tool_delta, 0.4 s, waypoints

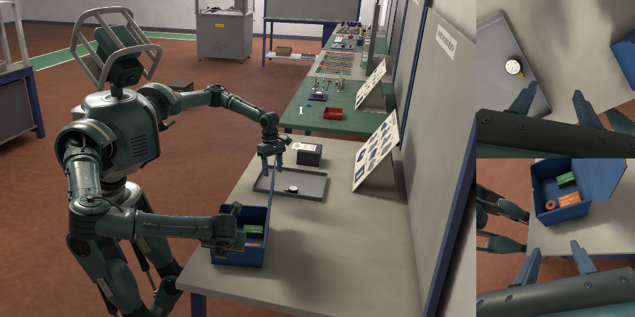R -29 727 970, -1 75 66, 99 10 -11, 50. L 151 768 1534, 11 98 -15, -81 -1 -59, 61. Base. Camera 903, 1 42 91, 100 -1 0

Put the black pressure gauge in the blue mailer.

R500500500 L503432505491500551504 B500500500
